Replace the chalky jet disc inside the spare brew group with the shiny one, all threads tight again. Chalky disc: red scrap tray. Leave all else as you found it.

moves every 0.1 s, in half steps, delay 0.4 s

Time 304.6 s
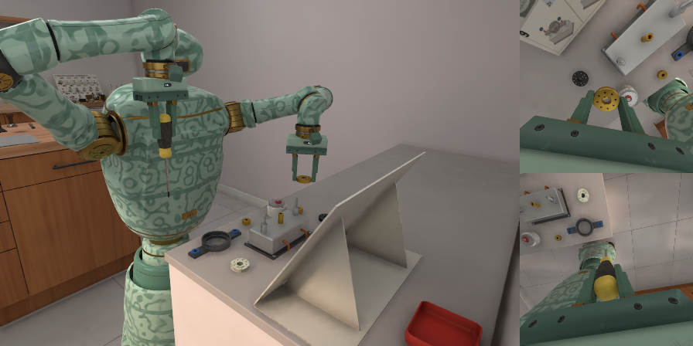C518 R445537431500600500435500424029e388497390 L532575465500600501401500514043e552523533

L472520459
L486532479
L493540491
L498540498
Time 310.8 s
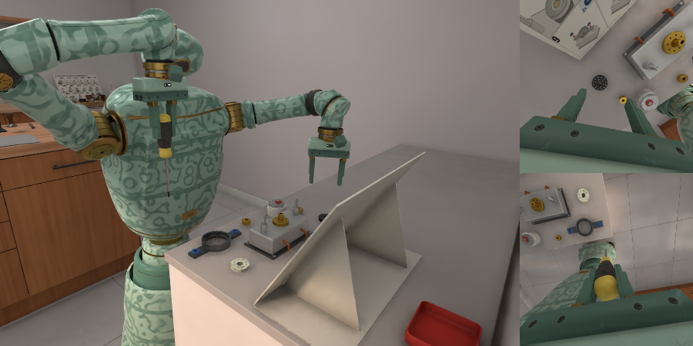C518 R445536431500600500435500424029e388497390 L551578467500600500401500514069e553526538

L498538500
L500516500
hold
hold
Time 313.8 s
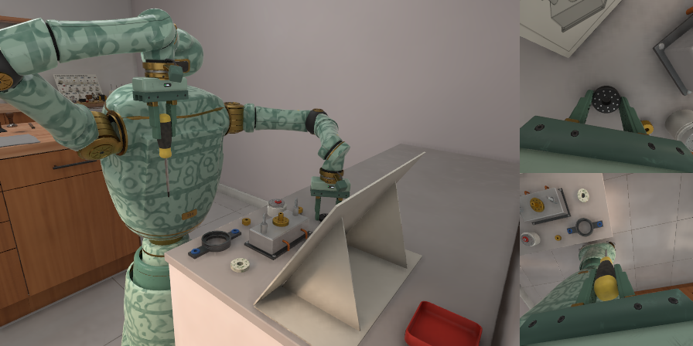C518 R445537431500600500435500424029e388497390 L554608469500600500401500514046e555544540

L498476500
L498448500
L498420500
L498402500
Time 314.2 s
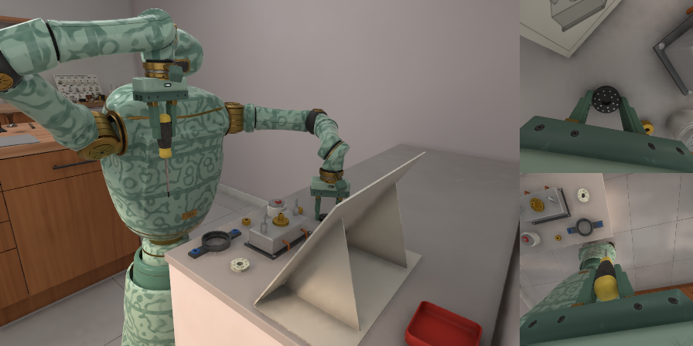C518 R445537431500600500435500424029e388497390 L554608469500600500401500514046e555544541

L498394500
L492398497
L472424481
L452450463
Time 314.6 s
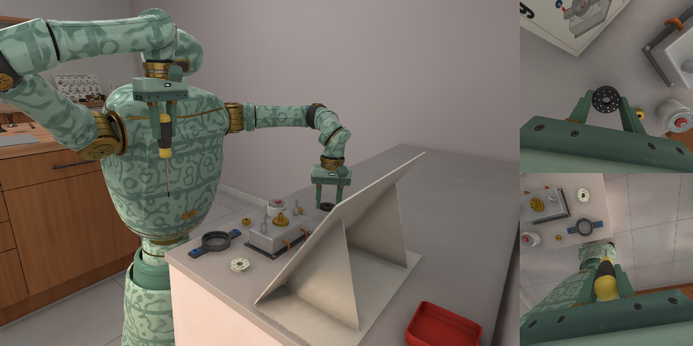C518 R445537431500600500435500424029e388497390 L554595469500600499401500514046e555539541

L430476445
L419490436
L412498433
L412498433
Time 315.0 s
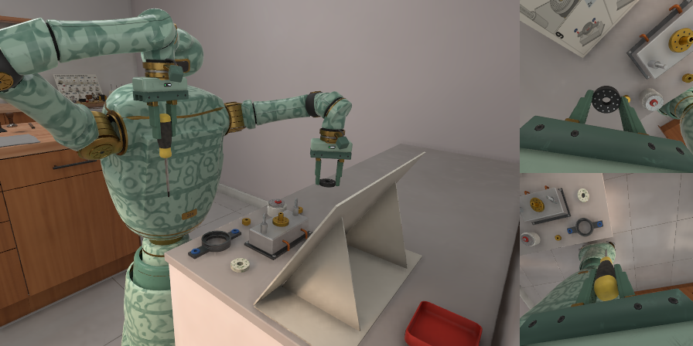C518 R445536431500600500435500424029e388497390 L550577466500600500401500514046e553528539

L412498433
L417500436
L437510452
L456520468
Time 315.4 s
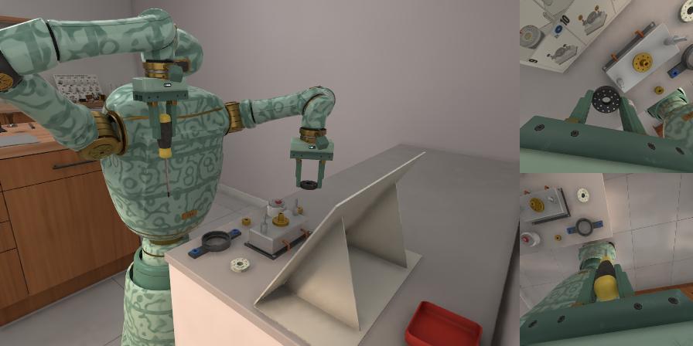C518 R445537431500600500435500424029e388497390 L533575453501600500401501514046e550523525

L478534484
L491542493
L498540498
L498530500
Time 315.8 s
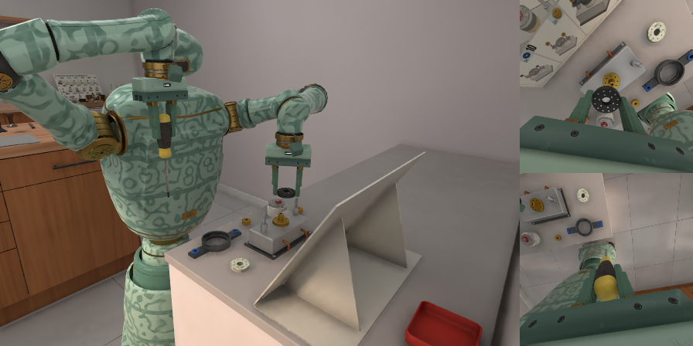C518 R445537431500600500435500424029e388497390 L518577441501600500401501514046e544520509

L498518502
hold
L500500500
hold
